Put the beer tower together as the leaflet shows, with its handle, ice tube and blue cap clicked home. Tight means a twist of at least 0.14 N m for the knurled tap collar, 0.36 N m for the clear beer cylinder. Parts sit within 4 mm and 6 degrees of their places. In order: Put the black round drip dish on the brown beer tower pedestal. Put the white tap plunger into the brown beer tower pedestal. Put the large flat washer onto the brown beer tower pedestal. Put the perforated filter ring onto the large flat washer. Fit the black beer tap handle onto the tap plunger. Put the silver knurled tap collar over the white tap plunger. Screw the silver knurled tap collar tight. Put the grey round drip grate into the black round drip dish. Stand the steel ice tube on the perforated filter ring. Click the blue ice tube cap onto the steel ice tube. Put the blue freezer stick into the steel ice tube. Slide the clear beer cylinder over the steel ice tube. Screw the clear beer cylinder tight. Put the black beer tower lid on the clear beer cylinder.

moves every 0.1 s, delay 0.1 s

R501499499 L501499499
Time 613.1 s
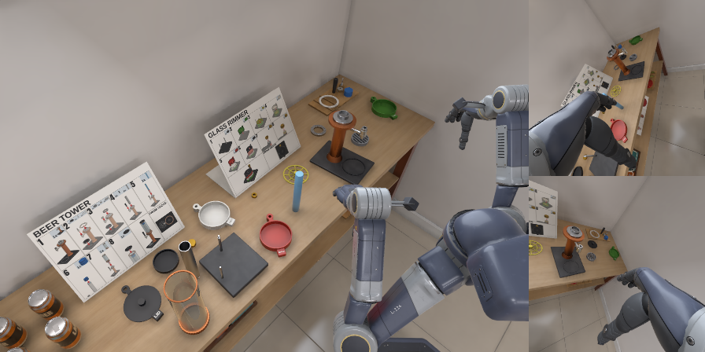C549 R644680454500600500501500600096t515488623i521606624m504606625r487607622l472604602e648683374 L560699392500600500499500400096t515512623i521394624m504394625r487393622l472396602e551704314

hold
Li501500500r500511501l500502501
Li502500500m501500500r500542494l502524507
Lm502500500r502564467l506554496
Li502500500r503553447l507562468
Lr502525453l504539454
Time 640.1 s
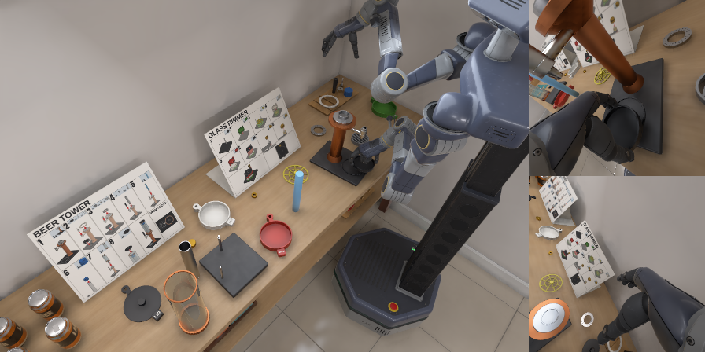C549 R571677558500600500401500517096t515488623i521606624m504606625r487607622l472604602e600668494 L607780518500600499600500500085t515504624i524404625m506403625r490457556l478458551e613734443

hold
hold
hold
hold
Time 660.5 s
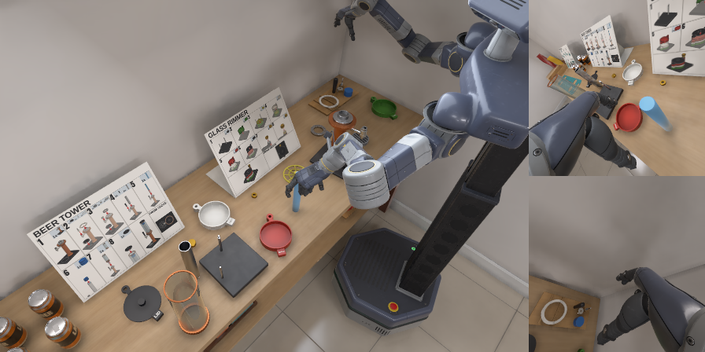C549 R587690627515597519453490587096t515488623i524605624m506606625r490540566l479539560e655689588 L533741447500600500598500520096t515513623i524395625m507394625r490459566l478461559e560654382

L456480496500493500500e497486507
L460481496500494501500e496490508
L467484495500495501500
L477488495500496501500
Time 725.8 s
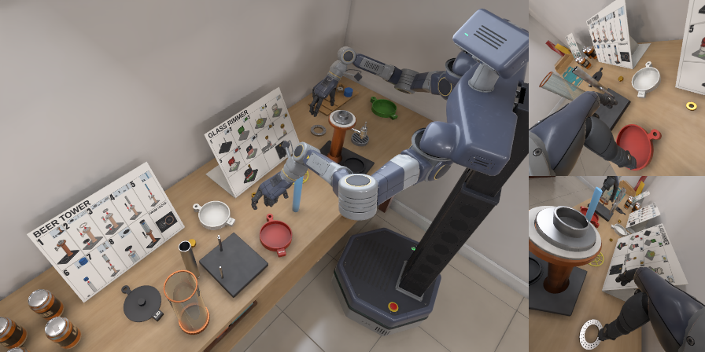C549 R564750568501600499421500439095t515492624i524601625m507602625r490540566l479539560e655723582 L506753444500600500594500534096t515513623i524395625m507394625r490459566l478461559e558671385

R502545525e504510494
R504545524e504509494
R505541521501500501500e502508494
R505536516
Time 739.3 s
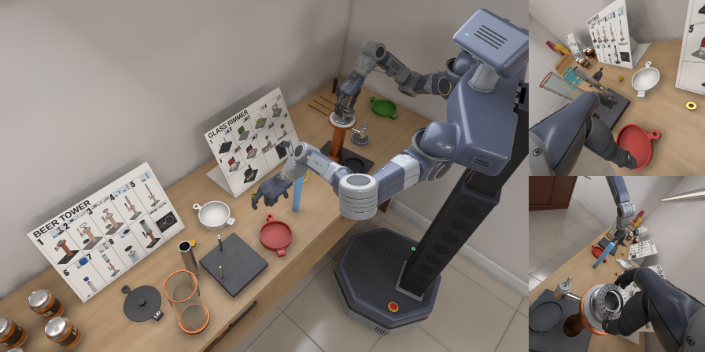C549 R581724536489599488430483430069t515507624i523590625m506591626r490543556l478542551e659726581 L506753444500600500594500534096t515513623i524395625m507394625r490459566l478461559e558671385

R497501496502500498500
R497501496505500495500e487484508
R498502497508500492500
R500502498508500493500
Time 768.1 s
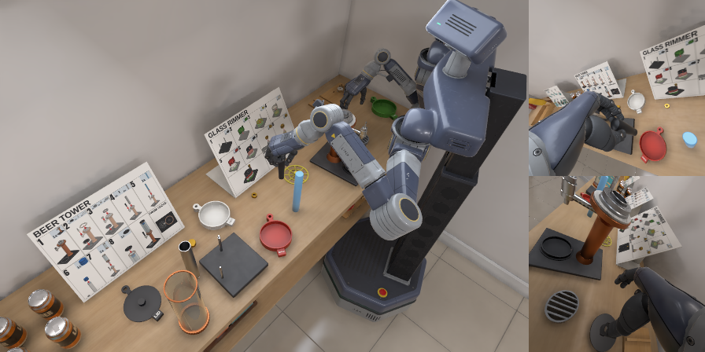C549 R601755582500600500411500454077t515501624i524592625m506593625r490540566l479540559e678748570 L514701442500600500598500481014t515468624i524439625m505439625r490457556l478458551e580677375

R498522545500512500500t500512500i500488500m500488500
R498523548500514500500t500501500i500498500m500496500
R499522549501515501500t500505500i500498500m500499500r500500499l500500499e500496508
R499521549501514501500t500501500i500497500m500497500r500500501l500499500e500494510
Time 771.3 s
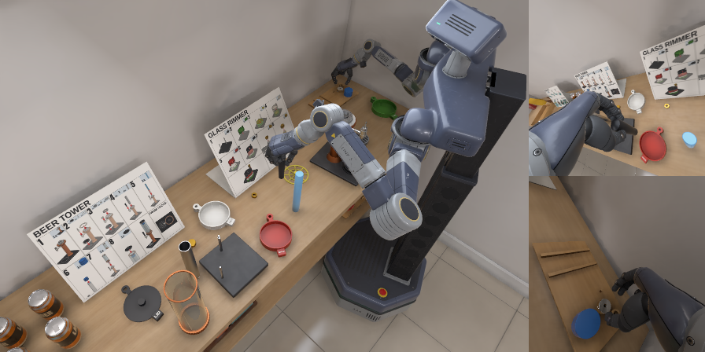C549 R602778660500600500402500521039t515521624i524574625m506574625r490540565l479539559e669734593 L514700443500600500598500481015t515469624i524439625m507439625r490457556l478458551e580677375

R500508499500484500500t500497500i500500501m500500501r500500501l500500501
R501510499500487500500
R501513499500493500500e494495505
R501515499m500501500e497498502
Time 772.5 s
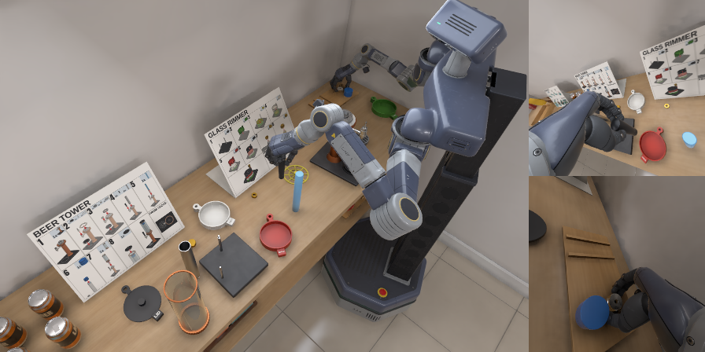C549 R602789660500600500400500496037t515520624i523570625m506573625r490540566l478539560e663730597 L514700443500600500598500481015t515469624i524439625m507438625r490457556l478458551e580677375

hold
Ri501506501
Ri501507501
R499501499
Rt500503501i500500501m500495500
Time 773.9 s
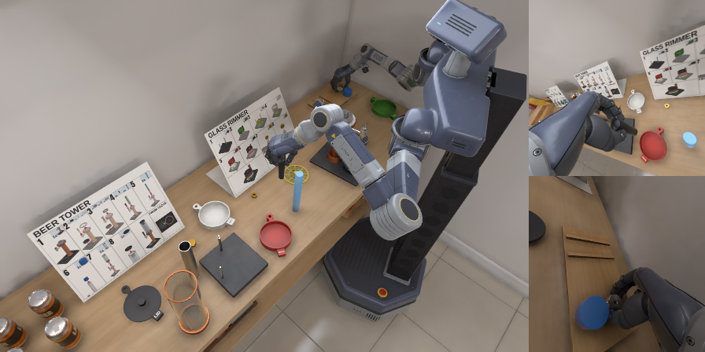C549 R601789660500600500400500496028t515523625i524565626m506566626r490540566l478539560e663730597 L514700442500600500598500481015t515469624i525439625m507439625r490457556l478458551e580677375

Rt502523493i498490497m500490496l501500497
Rt502523493i498489497m499489496r500500497l501500497
Rr500500497
Rr500500497l501500498
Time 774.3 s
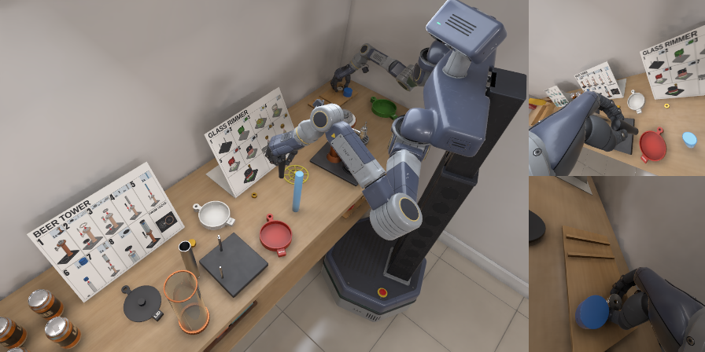C549 R602789660500600500400500496025t515526625i524565625m506565625r490540563l479539557e662730597 L514700442500600500598500481015t518469624i524439625m508439625r490457556l478458551e580677375

Rr500500497l500500498
R501500499
R501493499t501522494r500501497l500500498
R501483499 Lt502466485m497515492
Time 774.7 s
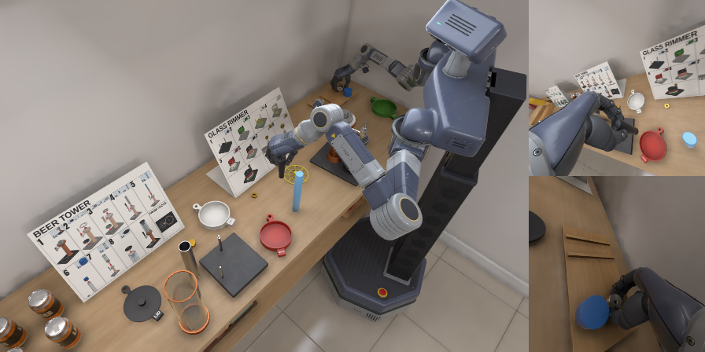C549 R602789660500600500400500496024t515526625i523565626m505565625r490540560l479539554e663730597 L514700442500600500598500481015t518469624i524439625m508439625r490457556l478458551e580677375

R500473499
R499470496500498501500r500501498l500501499
R493475483500494501500
R487484469500492500500
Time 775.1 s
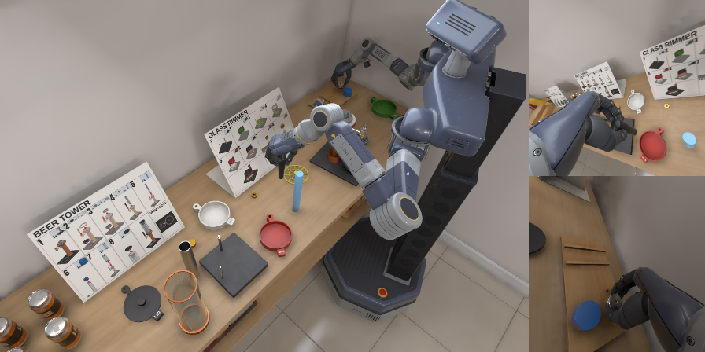C549 R601779659500600500400500494024t515526625i523565626m505565625r490541558l479540553e665729598 L514700443500600500598500481015t517469624i524439625m505440624r490457556l478458551e580677375

R485493458500490500500r499501499l500501499e508513488 Lt502474490i498513495m500512495
R486498452500490500500e509515485 Lt502476491i498512495m500510495
R490498450499490500500
R493496450499490500500
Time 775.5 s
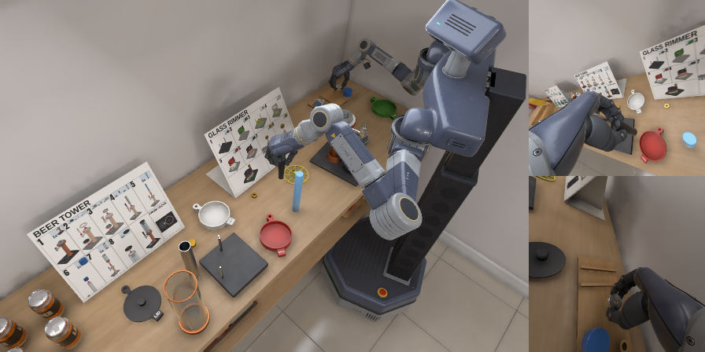C549 R595775642500600501402500481024t515526625i523565626m505565625r490542556l478541551e669734592 L514701443500600500598500481015t517469624i524439625m505440624r490457556l478458551e580677375

R497494450500491500500
R500491450500492500500
R503487451499492500500e509512481
R506484452499493500500e509509483 Lt501477492i498512496
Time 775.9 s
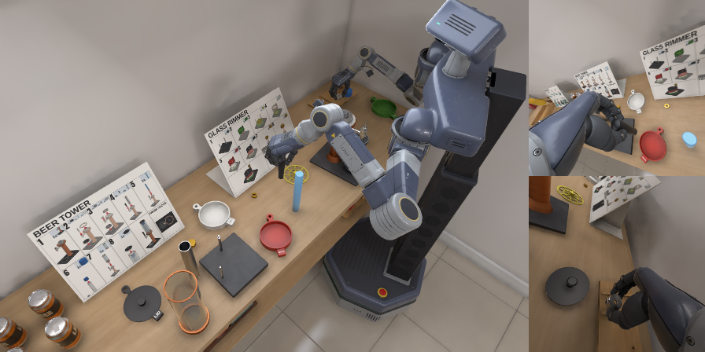C549 R593773620500600501405500467024t515526625i523565626m505565625r490542556l478541551e672742583 L514700443500600500598500481015t517469624i524439625m505439624r490457556l478458551e580677375

R509482453499493500500
R511480455499494500500
R512478456499495500500t500521493i499489496r500501500l500501500
R513477457499495499500
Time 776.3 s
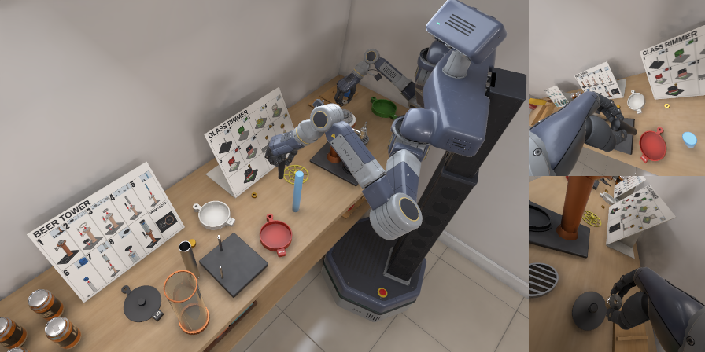C549 R596765599499600501409500458024t515526625i523565626m505565625r490542556l478541551e675747574 L514700442500600500598500481015t516469624i524439625m505439624r490457556l478458551e580677375

R511479462499496499500
R509483468499497500500e503503493
R507488476499497500500 Lt500476491m501510496
R504492484
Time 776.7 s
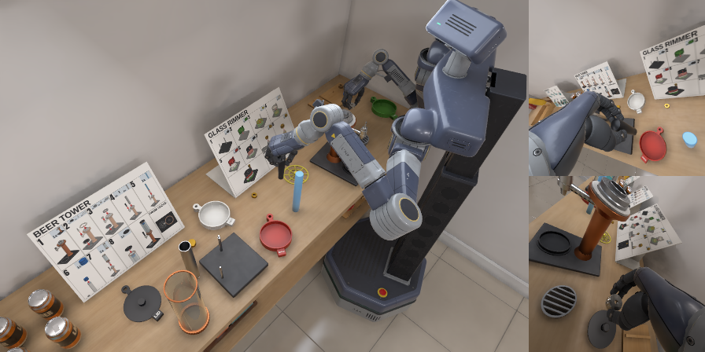C549 R601756582500600501412500453024t514526624i524564625m505565625r490543556l478542551e676749568 L514701442500600500598500481015t516469624i524439625m505439624r490457556l478458551e580677375

R502496492
hold
hold
Lt501475491i497513496m499512495
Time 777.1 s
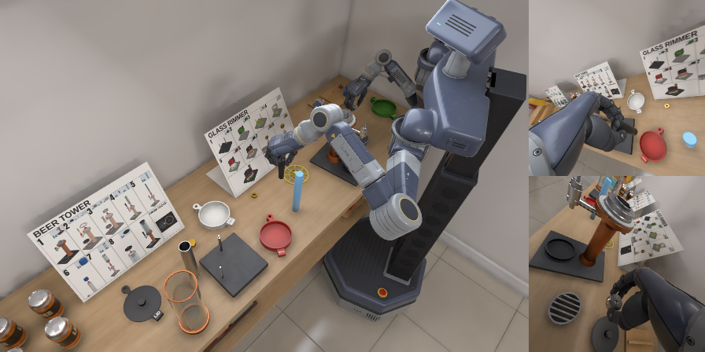C549 R601754578500600500413500451024t514526624i524564625m505565625r490543556l478542551e676750568 L514701442500600500598500481016t515469624i524439625m507439625r490457556l478458551e580677375

Lt502474490i497513495
Lt502473490m499513494
R502500501 Lt502473489
Rt503522494 Lt502472489
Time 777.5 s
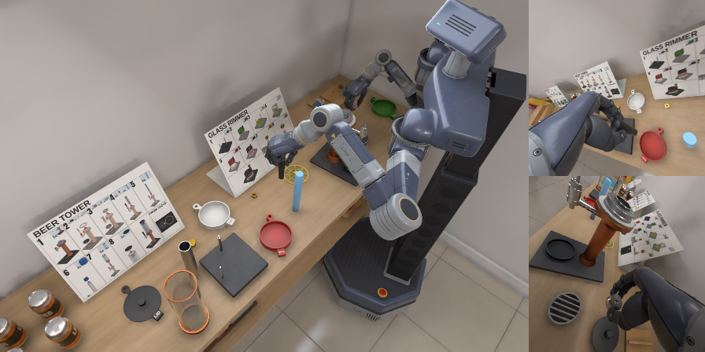C549 R601754578500600500413500451024t514526624i524564625m505565625r490543556l478542551e676750568 L514700442500600500598500481015t515469624i523439625m507439625r490457556l478458551e580677375

hold
hold
B497501498
Li498514495m499514494 B489504491
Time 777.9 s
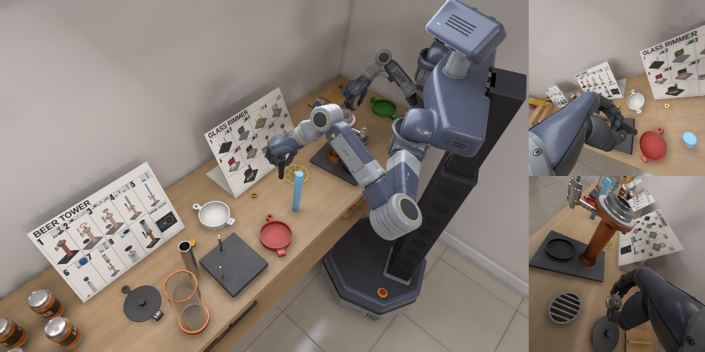C549 R602754578500600500413500451024t515526624i524564625m505565625r490543556l478542551e676750568 L514701442500600500598500481015t515469624i523439625m507439625r490457556l478458551e580677375

Lt503471488 B477509481
Li498515494m499514493 B465514471
Lt503470487 B455518463
B448521458
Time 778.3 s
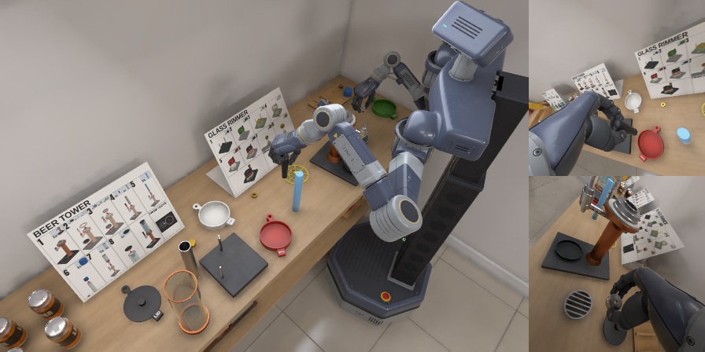C549 R613754574500600499410500456024t515526624i524564625m505565625r490543556l478542551e688750558 L518701443500600500597500475015t515469624i523439625m507439625r490457556l478458551e581677371

Lt503469487m499515493 B445523454
Lt503468487i497516494 B444524453
Lt503468486m499516493 B445523454
Lt503467485m499516492 B450521458
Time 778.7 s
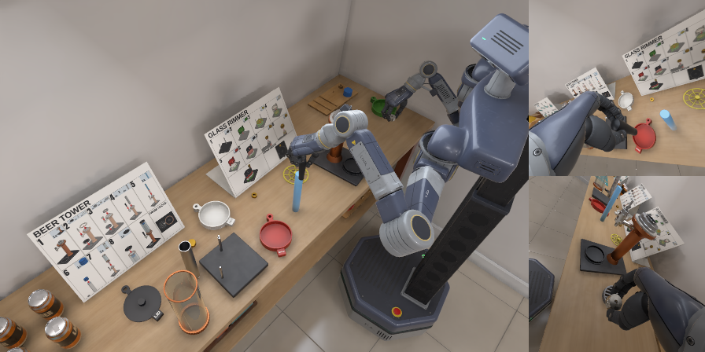C549 R643754558500600500405500469024t515526624i524564625m505565625r490543556l478542551e714750533 L532700441500600500593500462015t515469624i524439625m507439625r490457556l478458551e583677362

B457518463
B465514471
B476509481
B489505491
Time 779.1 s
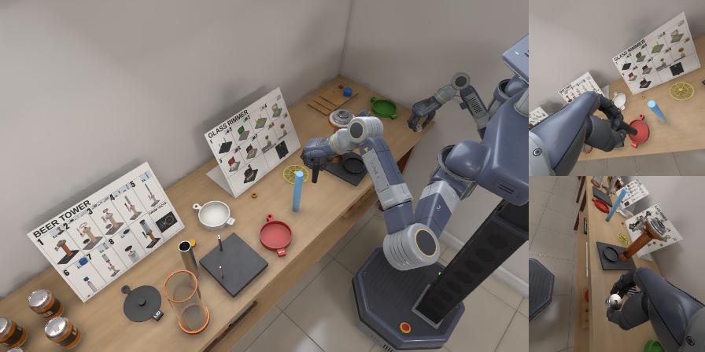C549 R666754541500600500402500480024t515526624i524564625m505565625r490543556l478542551e734750509 L541700438500600500588500452015t515469624i523439625m507439625r490457556l478458551e583677354

hold
hold
hold
hold
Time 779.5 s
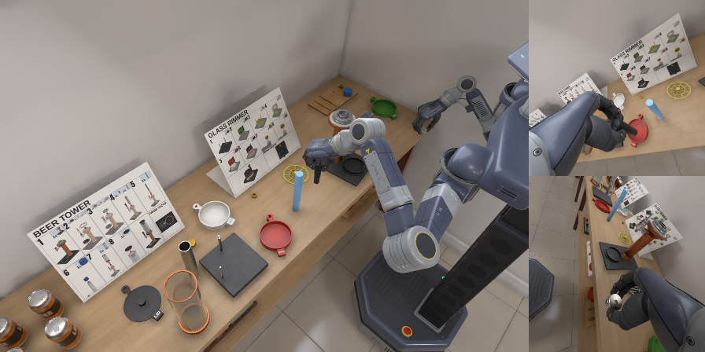C549 R668754539500600500402500481024t515526624i524564625m505565625r490543556l478542551e736750505 L542701438500600500587500451015t515469624i523439625m507439625r490457556l478458551e583677353

hold
hold
hold
hold
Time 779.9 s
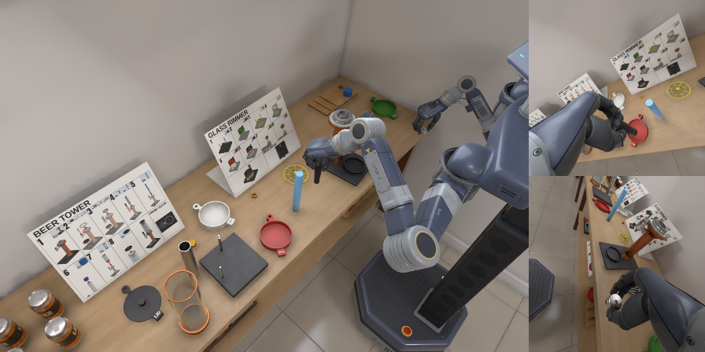C549 R668754539500600500402500481024t515526624i524564625m505565625r490543556l478542551e736750505 L542700438500600500587500451015t515469624i523439625m507439625r490457556l478458551e583677353

hold
R493498497500499500500
R484496493500497500500
R473495490500496500500
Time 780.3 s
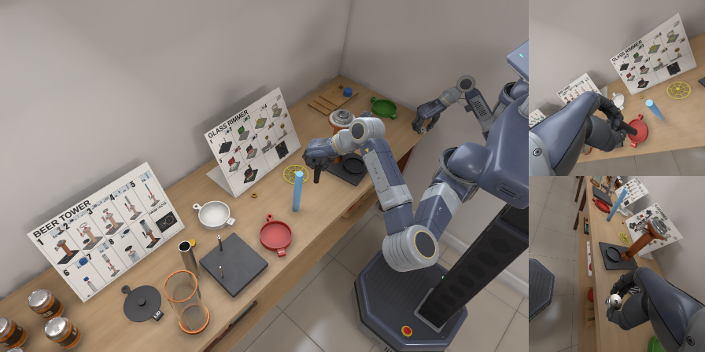C549 R667754539500600500402500481024t515525624i524564625m505565625r490543556l478542551e736749507 L542701438500600500587500451015t515469624i523439625m507439625r490457556l478458551e583677353

R465494489500494500500
R460489489500493501500
R459483489500492501500
R460476490500492500500
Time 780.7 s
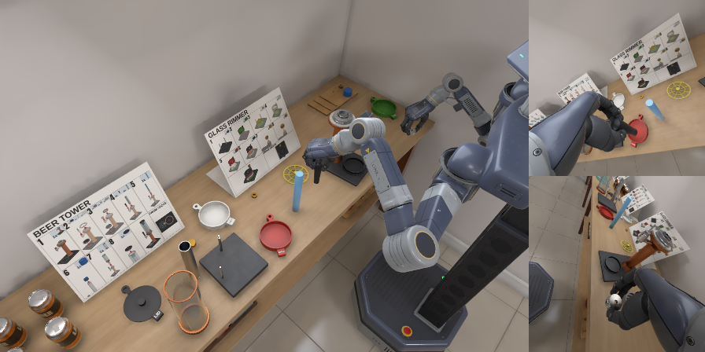C549 R652751534500600500404500472024t515526624i524564625m505565625r490543556l478542551e731746519 L542701438500600500587500451015t515469624i523439625m507439625r490457556l478458551e583677353

R462471492501493501500
R464468493500493501500e468470542
R466466493500493501500e466467538
R467464494500493501500
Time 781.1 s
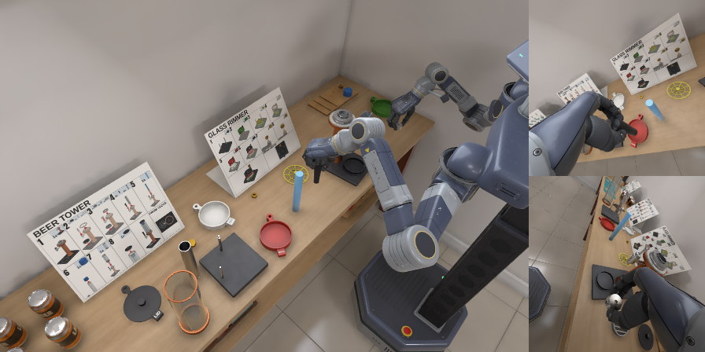C549 R634739531501600500408500461024t515526624i524564625m505565625r490543556l478542551e717734540 L542701438500600500587500451015t515469624i523439625m507439625r490457556l478458551e583677353

R467464494500493501500
R466466494500493501500
R464469493500493500500
R462476489500492500500
